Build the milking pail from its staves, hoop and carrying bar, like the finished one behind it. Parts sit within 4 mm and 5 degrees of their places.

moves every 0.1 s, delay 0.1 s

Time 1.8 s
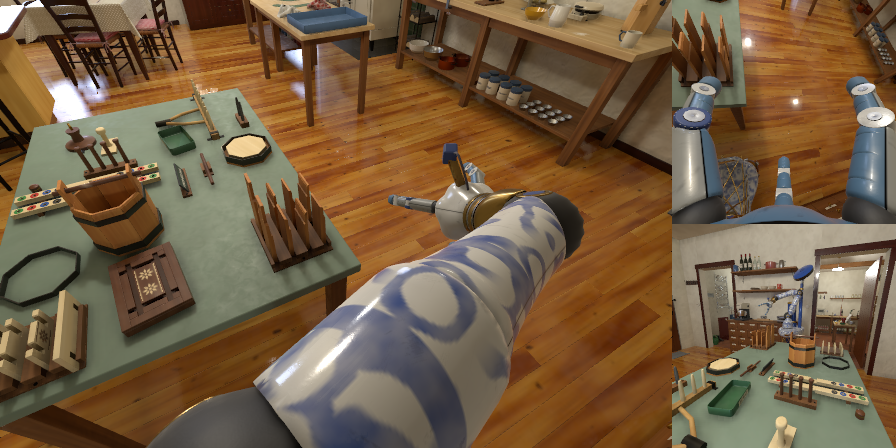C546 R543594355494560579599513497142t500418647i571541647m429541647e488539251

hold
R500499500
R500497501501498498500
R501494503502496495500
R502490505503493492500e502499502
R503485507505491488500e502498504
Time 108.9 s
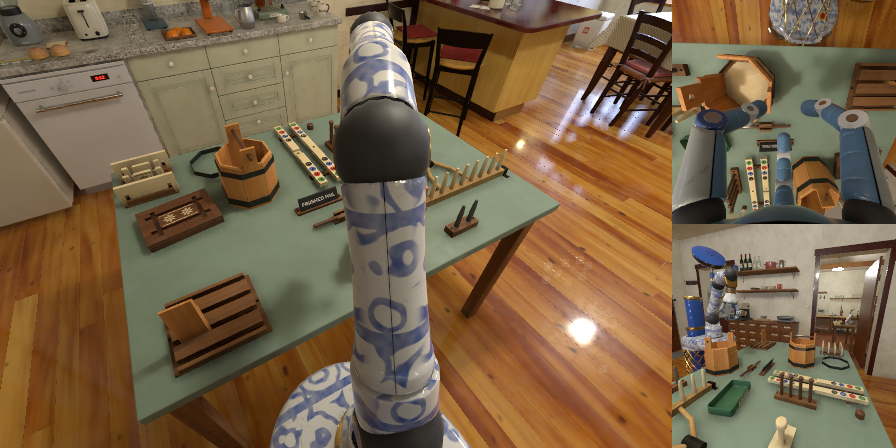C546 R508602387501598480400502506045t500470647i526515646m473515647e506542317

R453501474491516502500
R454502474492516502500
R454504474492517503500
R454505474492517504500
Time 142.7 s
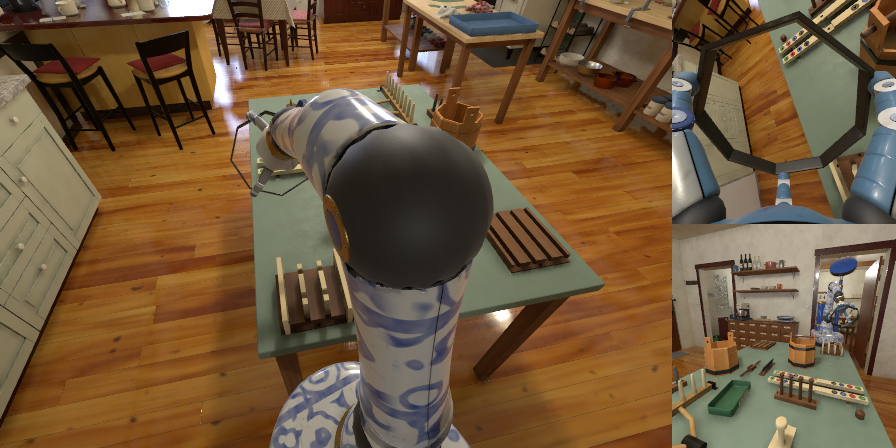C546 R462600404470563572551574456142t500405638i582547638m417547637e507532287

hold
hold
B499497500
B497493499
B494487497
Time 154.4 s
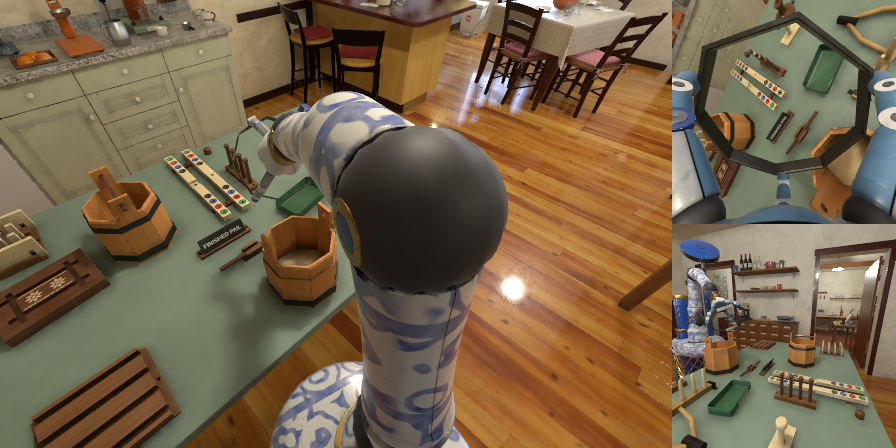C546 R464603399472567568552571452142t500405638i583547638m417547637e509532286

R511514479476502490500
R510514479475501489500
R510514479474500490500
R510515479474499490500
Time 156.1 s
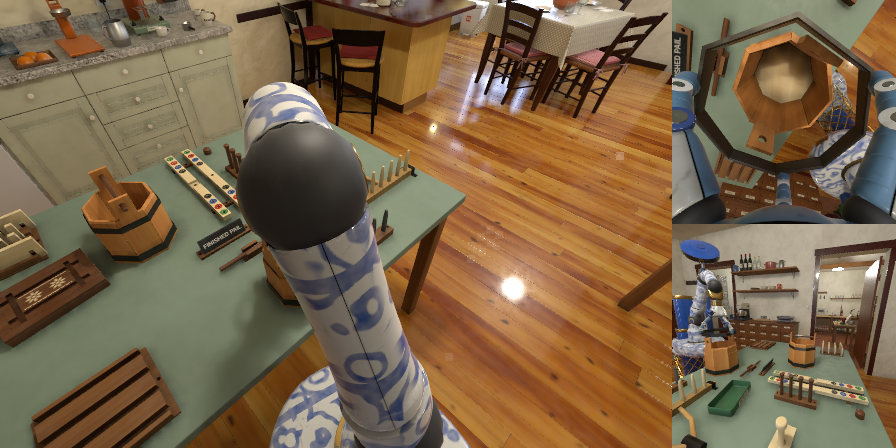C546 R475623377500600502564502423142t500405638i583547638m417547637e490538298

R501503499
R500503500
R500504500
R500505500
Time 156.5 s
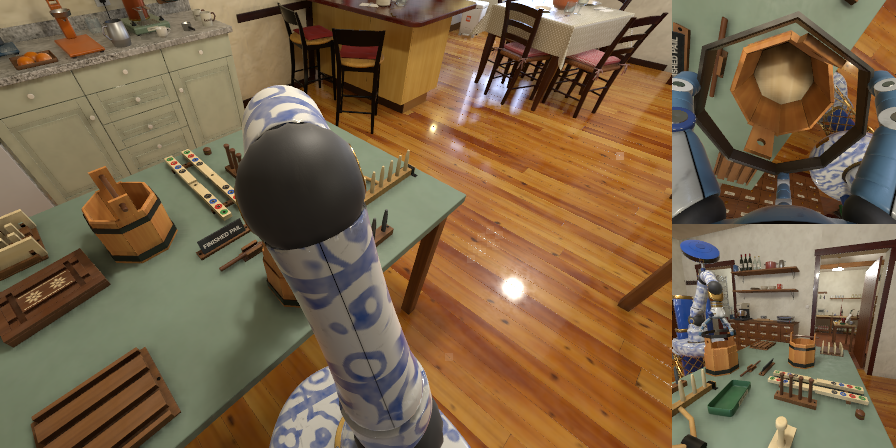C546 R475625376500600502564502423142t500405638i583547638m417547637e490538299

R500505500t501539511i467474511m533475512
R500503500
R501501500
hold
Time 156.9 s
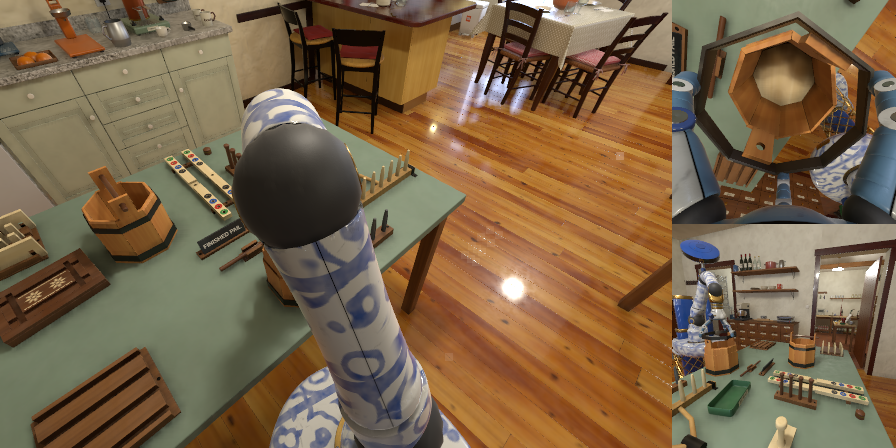C546 R475627377500600502564502423142t500405638i583547638m417547637e489539299

hold
hold
R500508500
R500517500
R499519500
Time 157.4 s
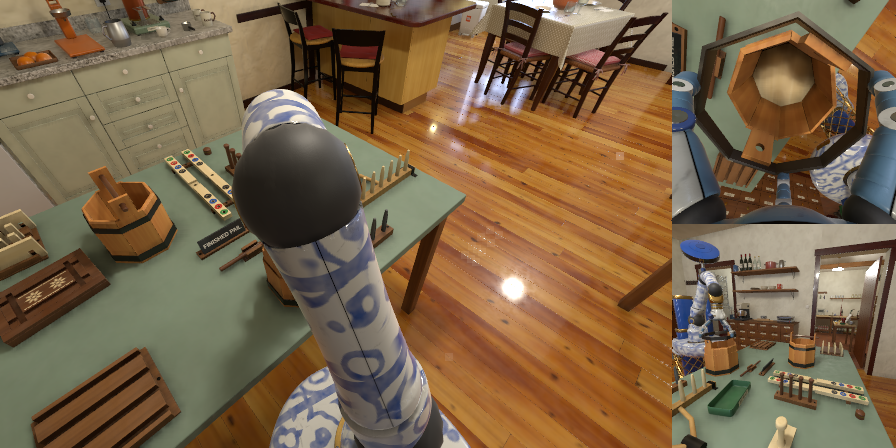C546 R475629377500600502564502423142t500405638i583547638m417547637e488539300

R500517500
R500515500
R500515500
R500515499
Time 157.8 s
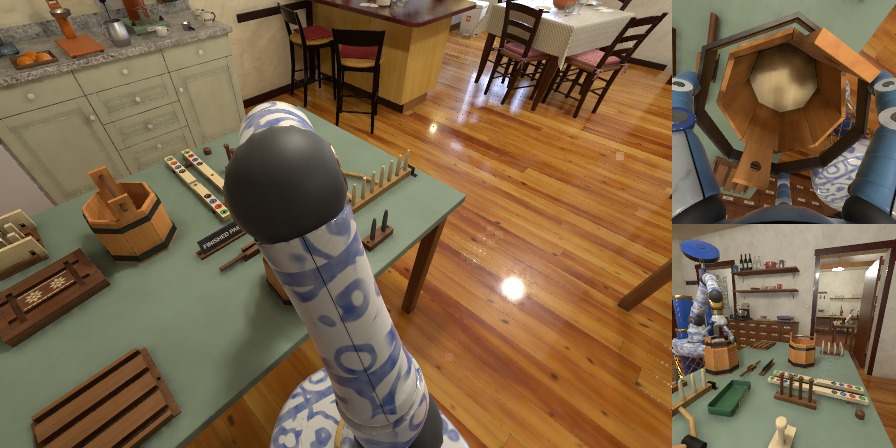C546 R475637377500600502564502423142t500405638i583547638m417547637e486541302

R500514500
R500515500
R500515500
R500514500
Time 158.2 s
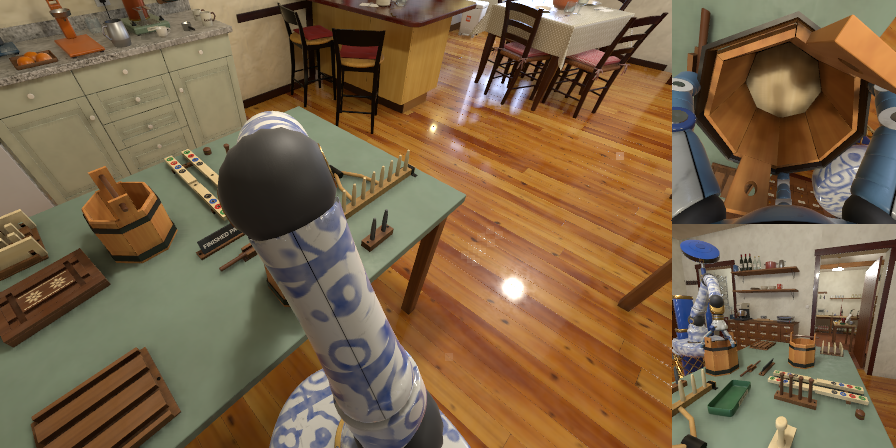C546 R475644377500600502564502423142t500405638i583547638m417547637e484543305

R500512499
R501507499
hold
hold
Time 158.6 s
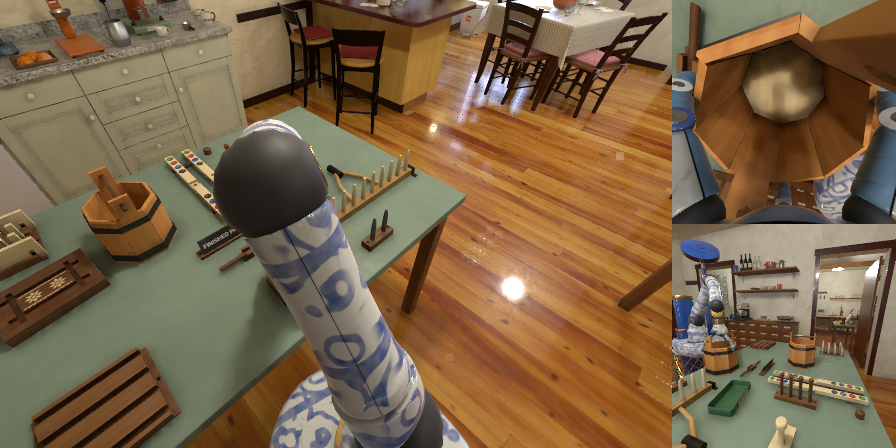C546 R475648377500600502564502423142t500405638i583547638m417547637e483544306

hold
R500500500t501529510i475482510m524482511
Rt500510505i492494505m508494505
R500499501t500499500i501500500m499500500
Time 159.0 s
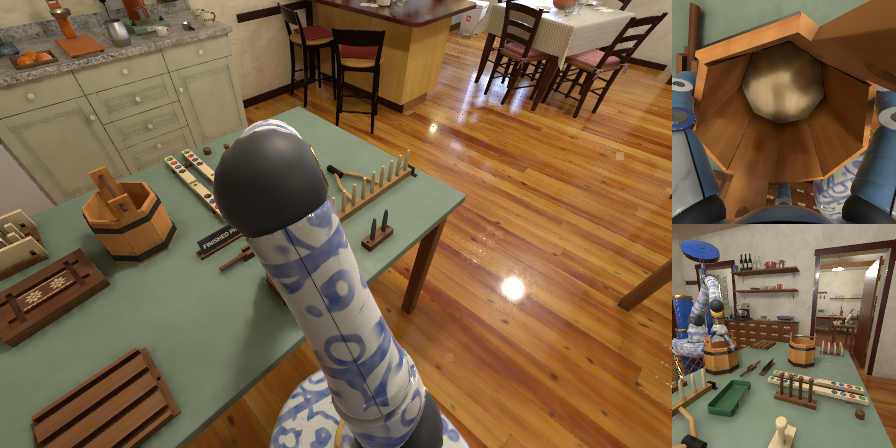C546 R475649377500600502564502423142t500405638i583547638m416547637e482544306

Rt500499499i501500499m499500499
R500499500t500499499i501501499m499501499
Rt500499498i502501498m498501498
Rt500494495i506503496m494504496
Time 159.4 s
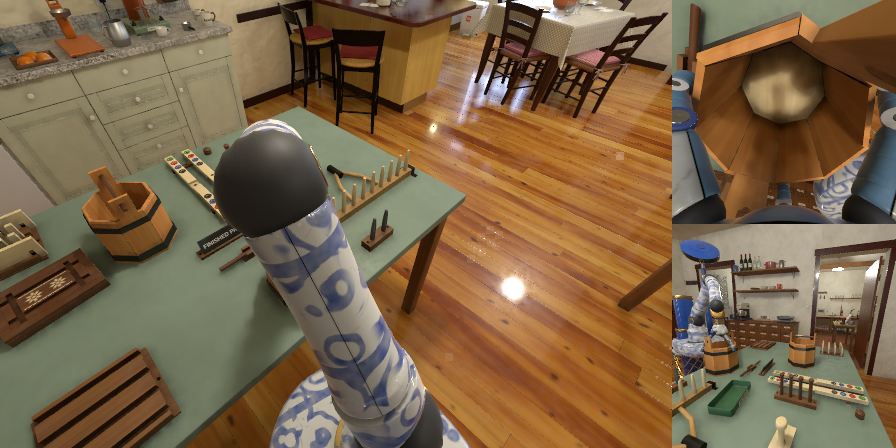C546 R475648377500600502564502423142t500402637i585548636m415548636e482544306

Rt500488489i510506493m490506493
Ri509506494
Rt500494495
hold
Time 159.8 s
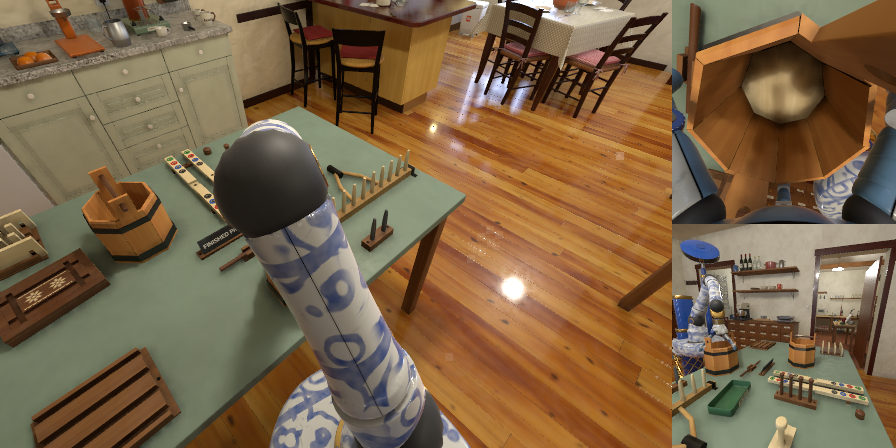C546 R475648377500600502564502423142t500393628i595555629m405554629e482544306

Rm499501499
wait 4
R500498500
R500486500
R500473500
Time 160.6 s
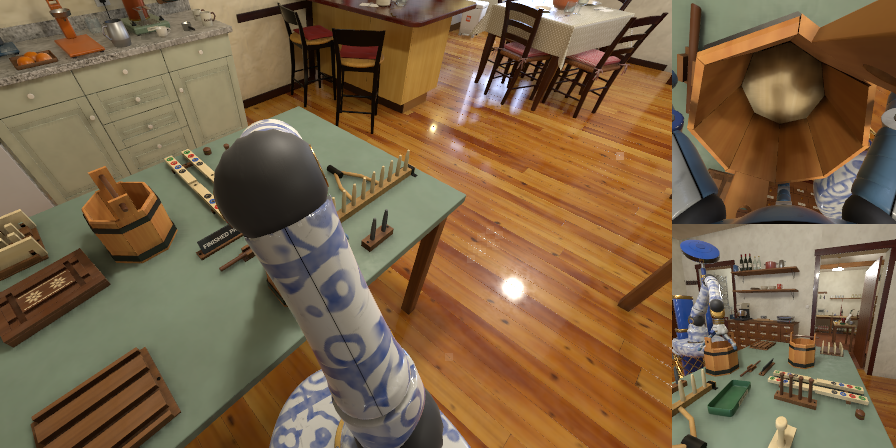C546 R475646377500600502564502423142t500391627i596555629m404555628e483543305

R500461500
R499454500
R500452500
R500456500
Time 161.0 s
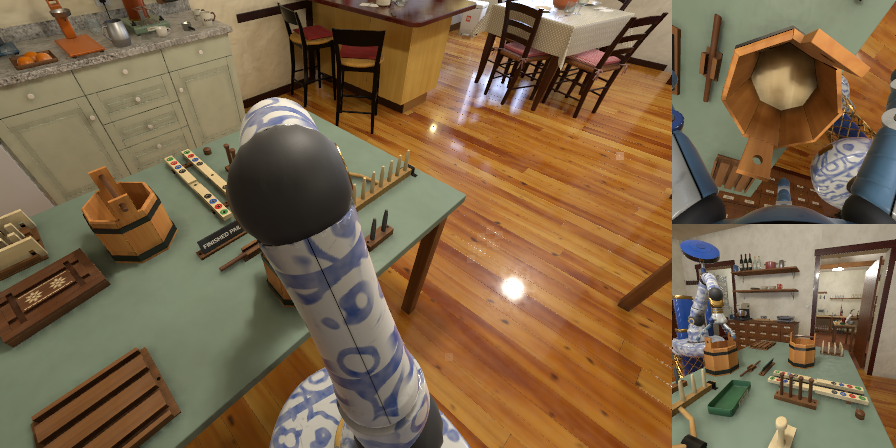C546 R475628377499600503564503423142t500391627i596555629m404555628e489539299

R500473501
hold
hold
hold
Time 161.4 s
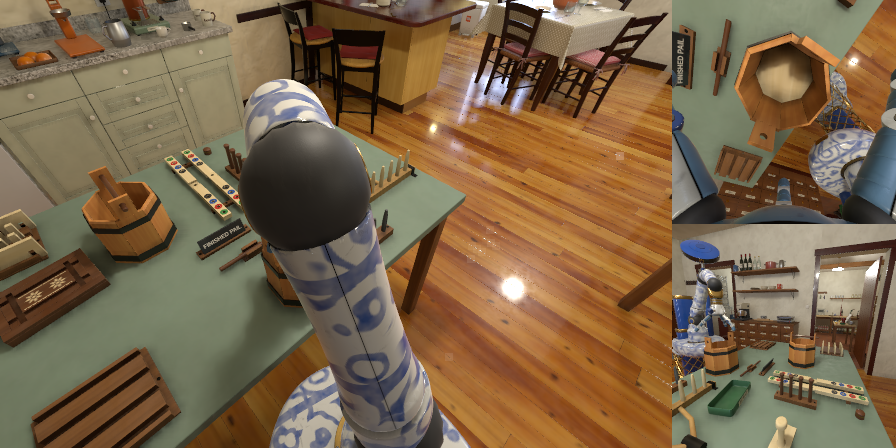C546 R475621377500600502564502423142t500391627i596555629m404555628e491538298

hold
hold
R488497502t500506505i494497504m506497504
R476496505t500511510i489494508m511494508
R466501510t500512510i490494507m512494509
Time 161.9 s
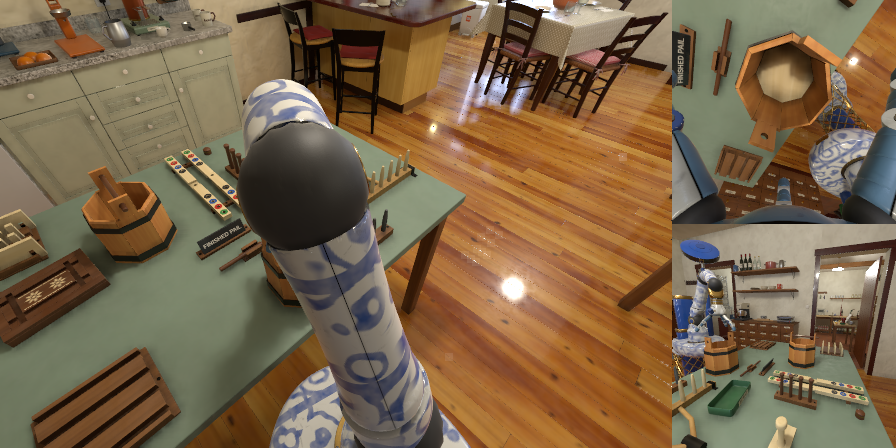C546 R472620377499600502564502423142t500394630i592553631m408553631e488539299

R463507517500499500500t500512509i491495507m511494508
R464512524t500513509i492496506m509495507
R469516529500499500500t500512508i489494508m510494508
R476520533t500510506i488493508m510494507
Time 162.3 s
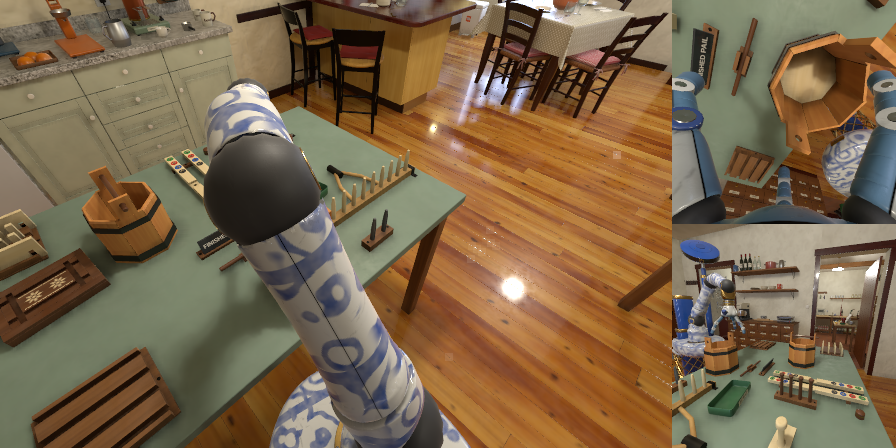C546 R457623385500600502565501424142t500410642i581547640m420546641e477548309

R484523537500499501500t500509503i488493506m511493505
R492525539501498501500t500508501i489493503m512493503
R499526538t500506500i491495501m509495501
R503529536501499501500i490494500m510494500
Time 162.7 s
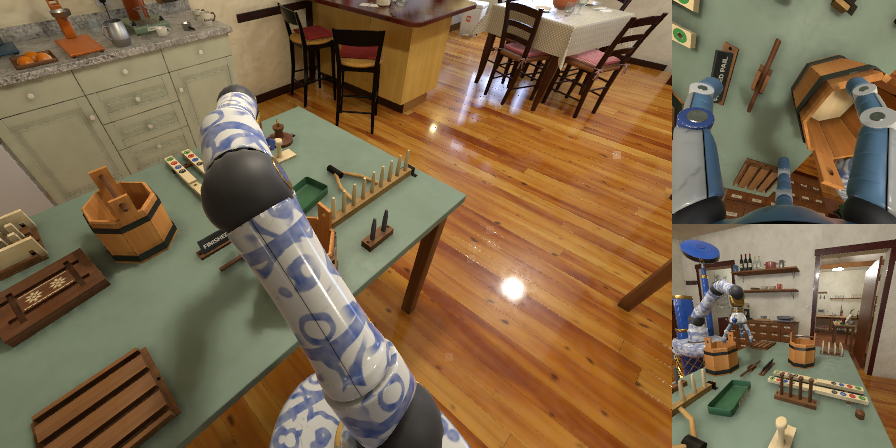C546 R450633401501600501567501426138t500422647i566538647m434538647e471562324

R507532533500499501500t500503500i490495500m509495500
R508537525t500507500i490495500m509495500
R507539517501499500500t500510500i490494500m510495500
R503536508t500510500i491494500m510495500
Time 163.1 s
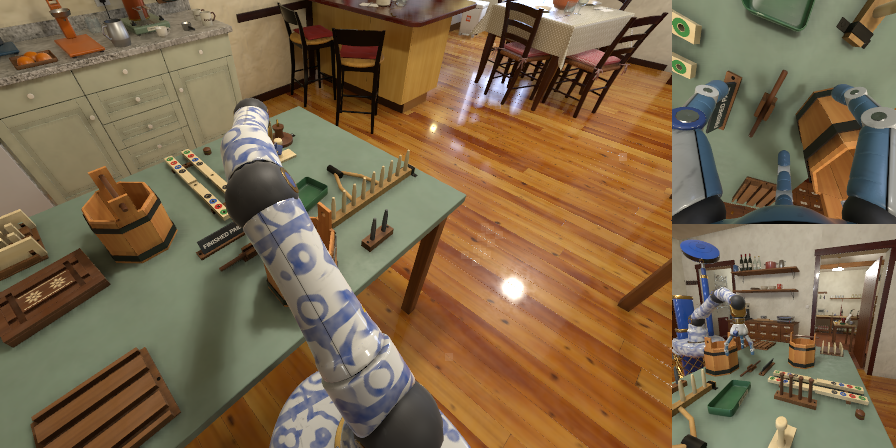C546 R453648413500600500568500426116t500429647i555532647m445532647e471574335

R502530503t500509500i491494500m510494500
R501522500t500508500i490494500m510494500
R501516500t500508500i490494500m510494500
R500513499t500509500i490494500m510494500
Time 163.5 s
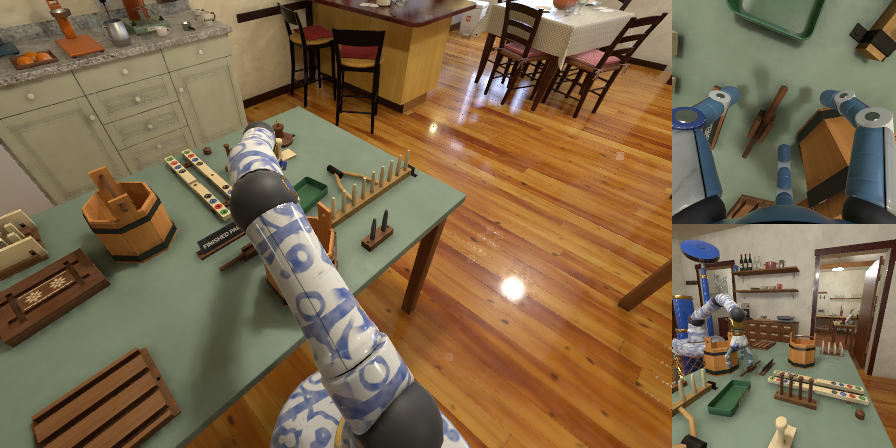C546 R453660414500600501568501427090t500440647i543525647m457525647e470578336

R500513500t500510500i490494500m510494500
R500514500t500510500i489494500m511494500
R500514500t500510500i489494500m511494500
R500513500t500512500i489494500m510494500
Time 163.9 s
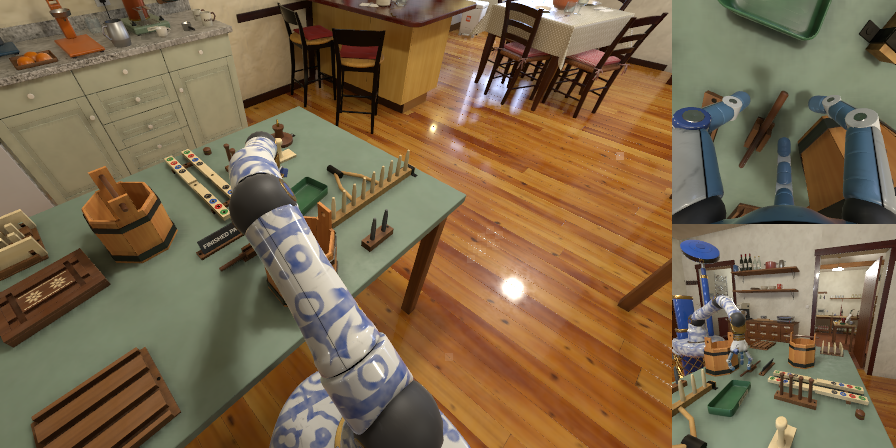C546 R453666414500600501568501427064t500452647i531518647m469518647e470580337

R500512499t500512500i495497500m505497500
R501507500t500512500i496498500m504497500
R500502500t500513500
Rt500507498i489494496m511494496
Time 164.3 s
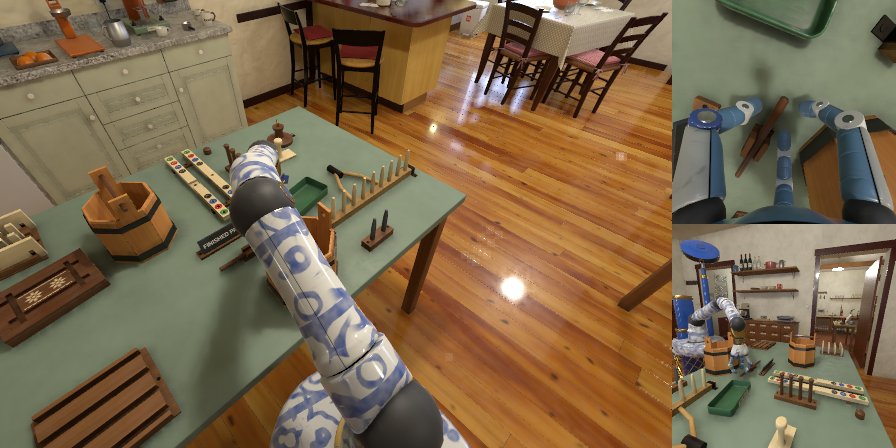C546 R453670414500600501568501427042t500467647i524514647m476514647e469581338

Rt500502500i499499500m501500500
Rt500503499i497498499m503499499
R500502500500499501500t500502500i504502501m496502501
R500504500t500502501
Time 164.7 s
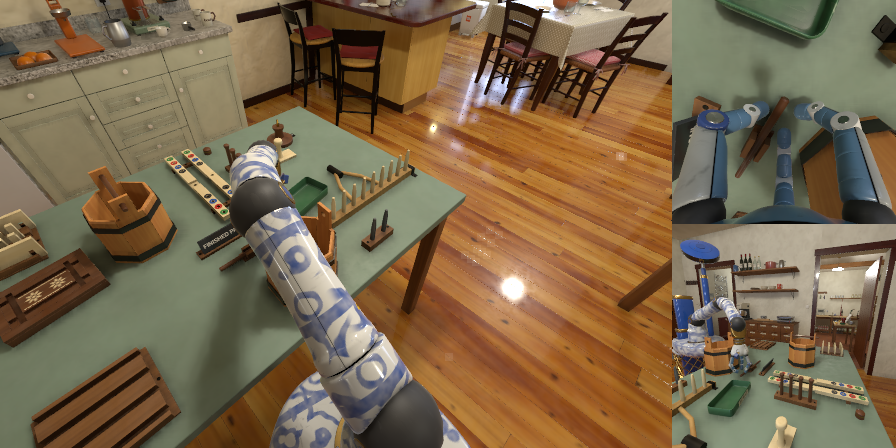C546 R453670414500600501568501427032t500473646i519511646m481511646e469581338

R500506500t500500501
R499506499501500500500
R499505499
R500505500
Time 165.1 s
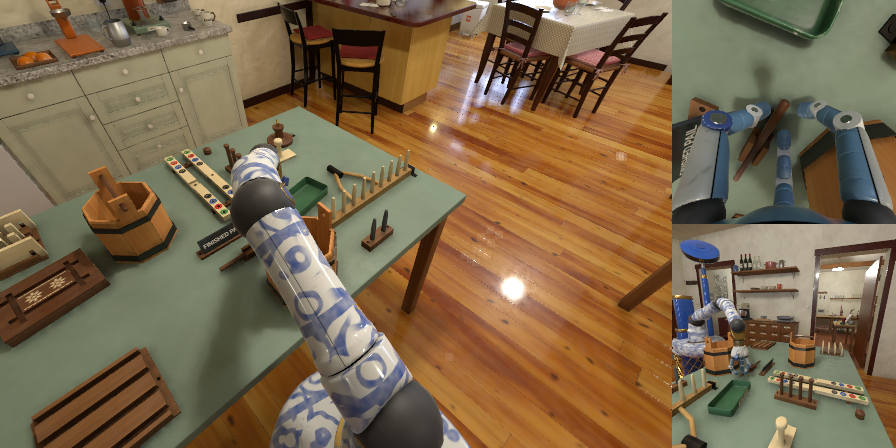C546 R453672414499600502569502428035t500474647i522512646m478512646e469582338

R500506500
R500506500
R500505500
R500505500
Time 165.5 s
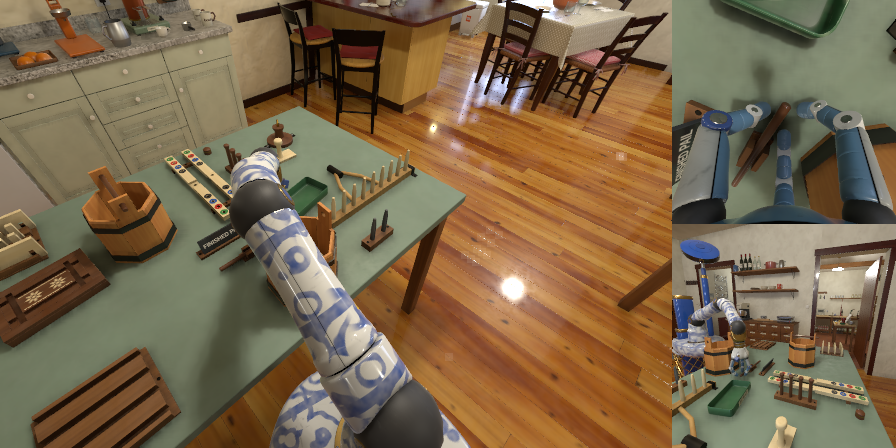C546 R453675414499600502569502428035t500474647i522512646m478513646e469583338

R500506500
R500506499
R500506500
hold
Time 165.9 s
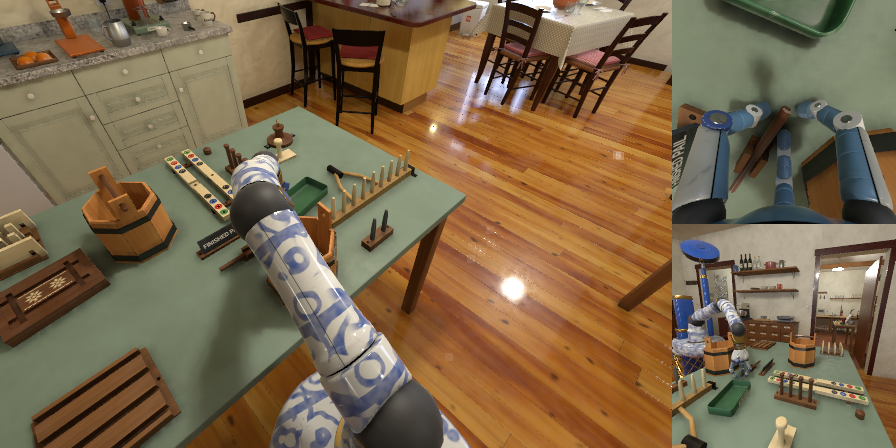C546 R453677414499600502569502428035t500474647i522513646m478513646e468584339

R500500500m499500501
hold
hold
hold
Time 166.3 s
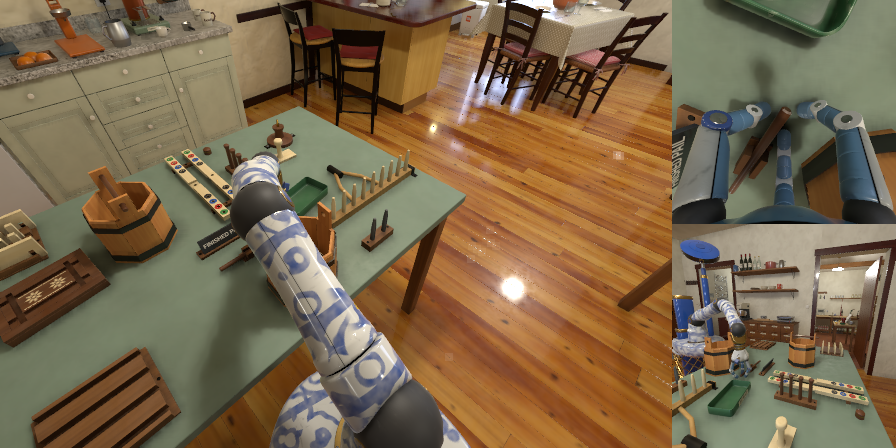C546 R453677414499600502569502428035t500474647i522513646m478512646e469584339

R500500500
Rm498501501
Rt500505500i497499501m503498501
R500499500i496498500m504498500
R500498500t500506500m505497500
Rt500506500i495497500m505497500
Rt500506500m505497500
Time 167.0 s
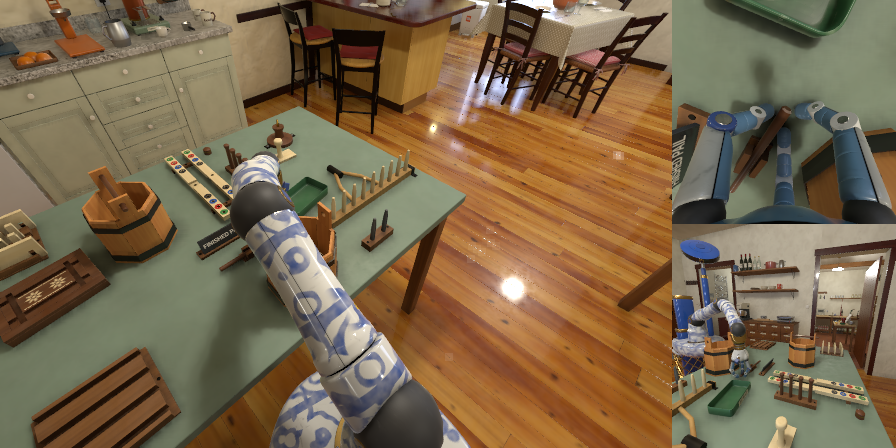C546 R453677414499600502569502428026t500480647i519511646m482510647e469584338

R500499500t500506500i496497500m505497500
Rt500501500i495497500m501499500
Rt500509495i490494494m510493494
Rt500520488i477486484m523486483
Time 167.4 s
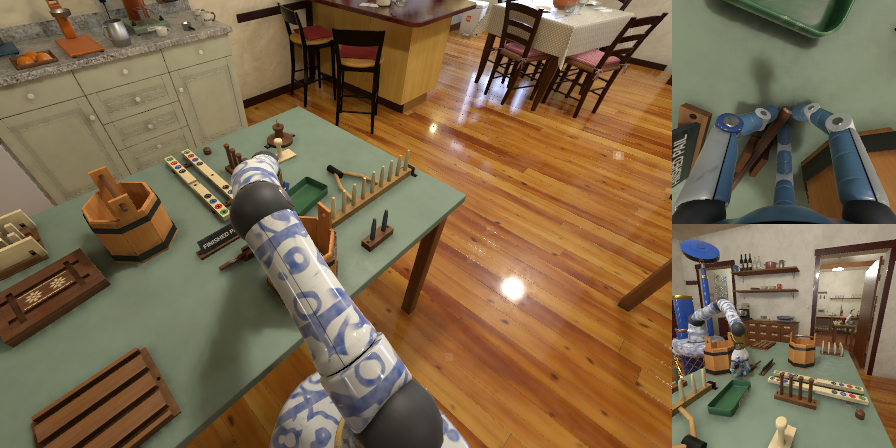C546 R453677414499600502569502428019t500483648i516509647m485509648e469584338

Rt500530480i470481473m532480472
Ri474483476m527482475
Rt500520487i476487480m525486479
Rt500494505i507504507m494504506
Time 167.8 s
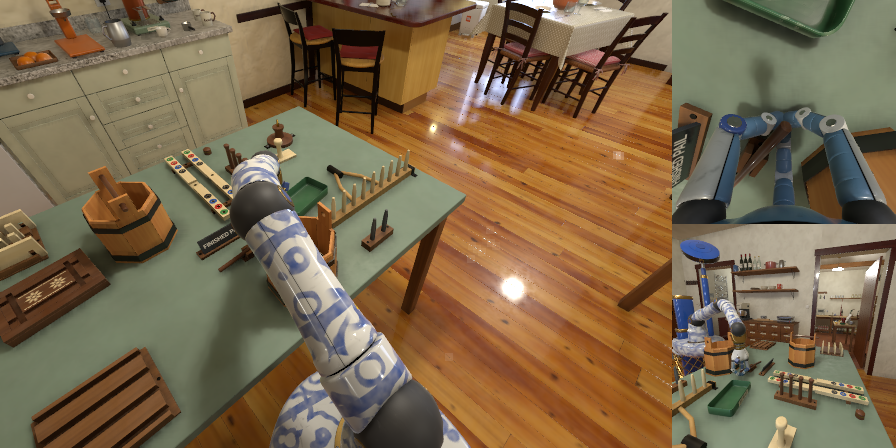C546 R453677414499600502569502428000t500493642i505502640m495502641e469584338

Rt500496505i505504507m496503506
Rt500498503i503502504m497502504
Rt500503501i498499502m501499502
Rt500505500i496498500m504498500
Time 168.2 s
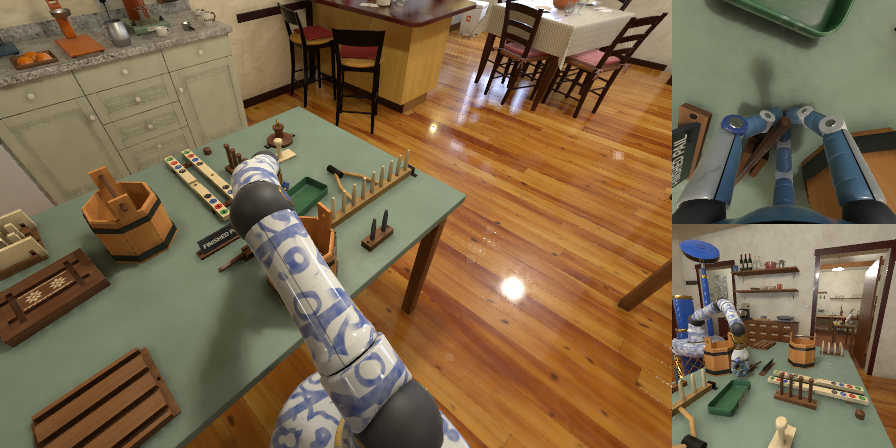C546 R453677414499600502569502428005t500490647i509505646m491505646e469584338

Rt500505500i496498500
Rt500504498i495497497m505497497
Rt500515490i481489486m519489486
Rt500525482i470483473m530482473
Rt500528479i467481467m533480467
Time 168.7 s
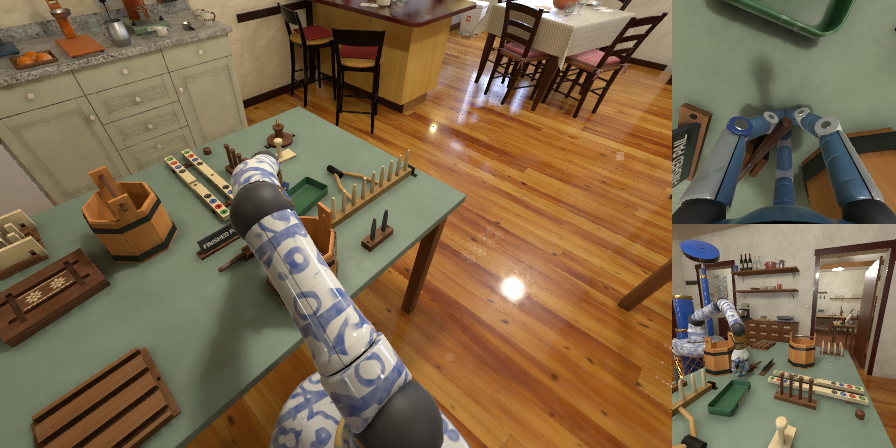C546 R453677414499600502569502428000t500494646i505503645m495503646e469584338

Rt500526481i469482470m531482470
Rt500514489i480489483m520488483
Rt500495498i501501497m499500497
Rt500485501i513508501m487507501
Rt500486502i513508502m486508502
Ri511507503
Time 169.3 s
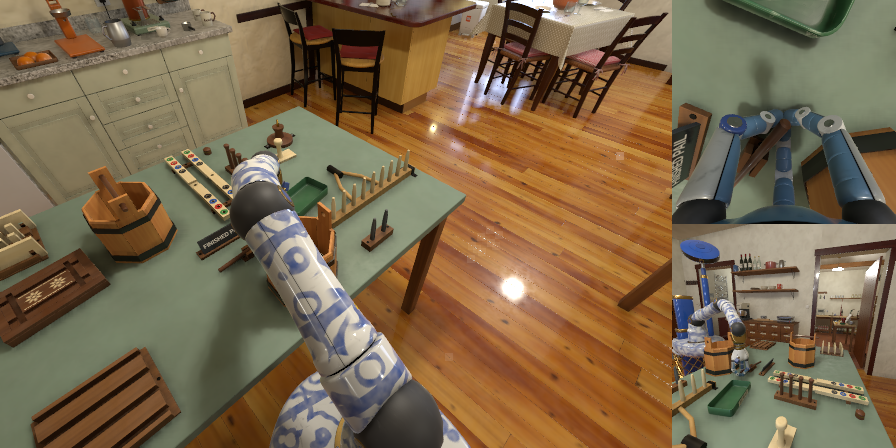C546 R453677414499600502569502428011t500485645i511506644m489506645e469584338

hold
hold
hold
hold
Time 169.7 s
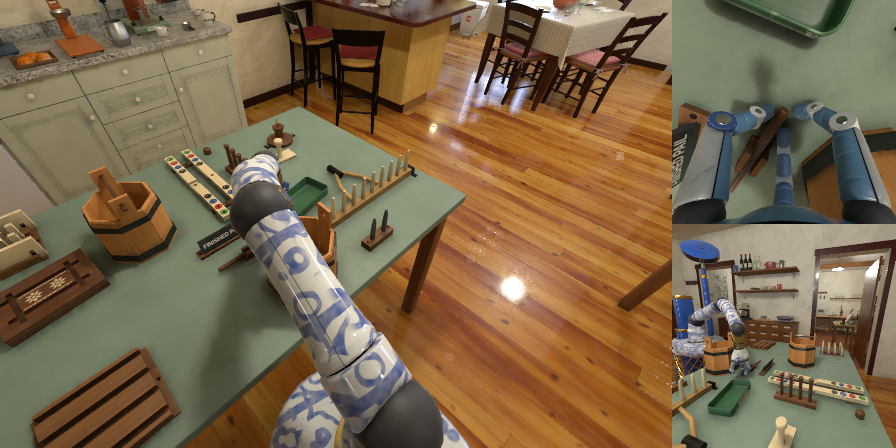C546 R453677414499600502569502428027t500478647i519511647m481511647e469584338

hold
R499499499
R498499498
R498499499
hold
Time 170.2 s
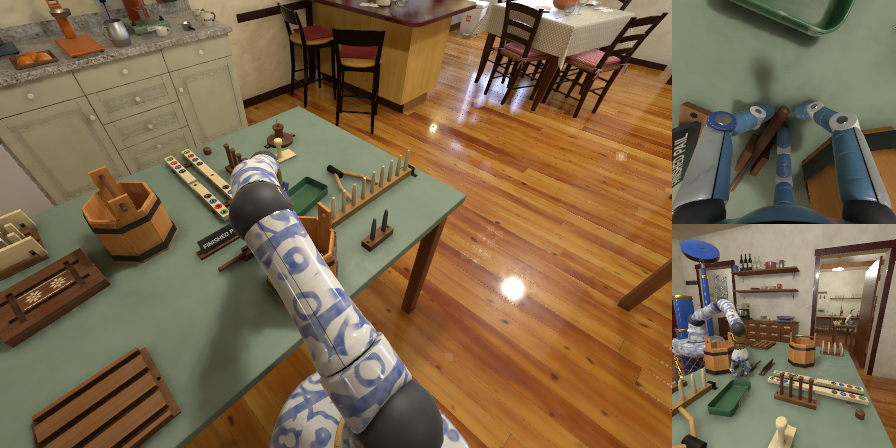C546 R452676413499600502569502428028t500478647i519511647m481511647e468583338

hold
hold
Rt500505500i496498500m505498500
hold
Rt500505500i496497500m505498500
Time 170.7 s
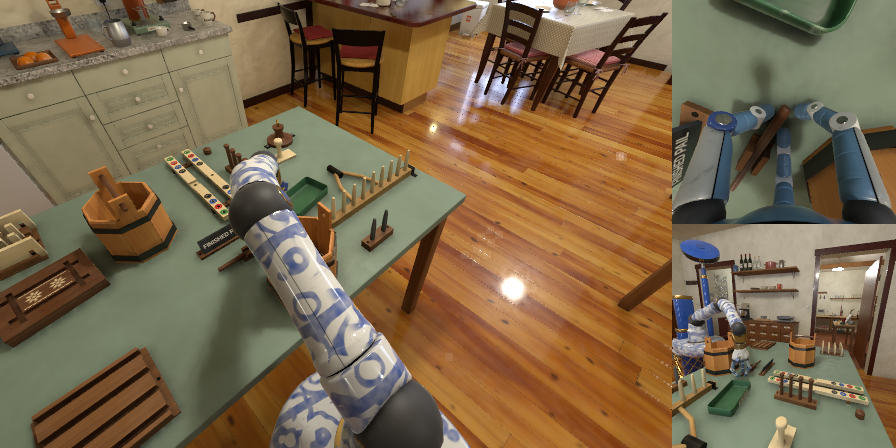C546 R452676414499600502569502428024t500481647i517510647m482510647e468583338

Rt500506500i496497500m505497500
Rt500502499i499499499m501499499
Rt500512493i485491491m514491491
Rt500523486i473484480m526484480
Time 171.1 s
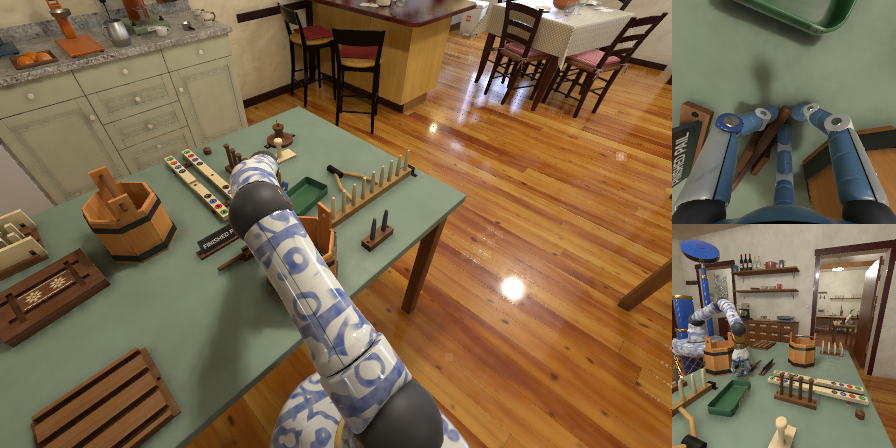C546 R452676414499600502569502428018t500483647i515509647m486509647e468583338

Rt500530480i467480471m532480472
Rt500528481i475482477m525481477
Rt500529481
hold
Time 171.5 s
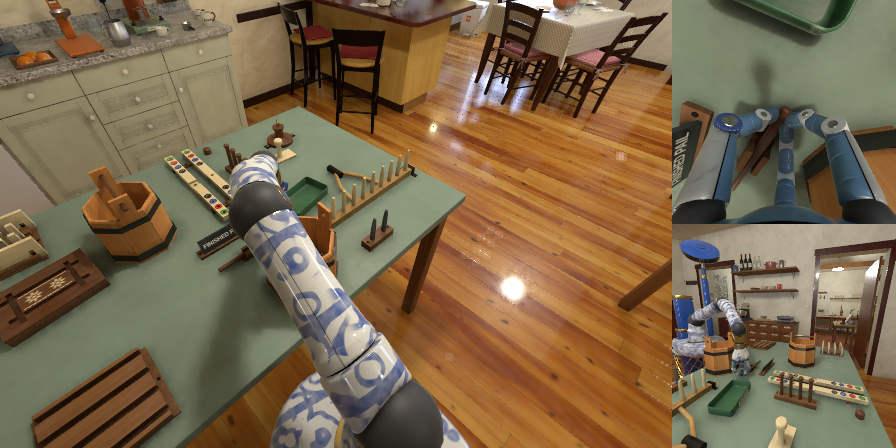C546 R452676414499600502569502428005t500485646i505507642m495507642e468583338

hold
R500493500
R500486500
R500482500
